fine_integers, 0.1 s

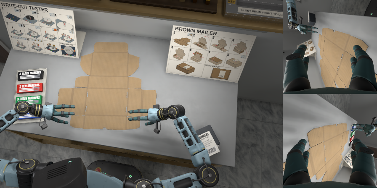R 421 -157 920, -11 78 -62, -9 61 79, 112, tips 19 -66 131, 19 66 131, -19 66 131, -19 -66 131. L 374 201 939, 13 -86 -49, -22 46 -86, 112, tips 19 66 131, 19 -66 131, -19 -66 131, -19 66 131. Base. Camera 122 -240 2165, 33 7 -94, 17 -99 -2
42104,-15662,91951,1952,-27626,-13446,11170,1856,-6596,13111,1857,6593,13112,-1857,6593,13112,-1857,-6585,13115,37449,20118,93884,4032,-26747,15861,11170,1857,6606,13107,1857,-6605,13106,-1857,-6605,13106,-1857,6606,13106,0,0,0

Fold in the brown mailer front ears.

42103,-15648,91918,1952,-27630,-13443,11170,1856,-6583,13116,1857,6567,13123,-1857,6567,13123,-1857,-6567,13123,36923,22170,92009,2155,-28549,14148,11170,1857,6605,13107,1857,-6606,13106,-1857,-6606,13106,-1857,6605,13106,1,-8,-1
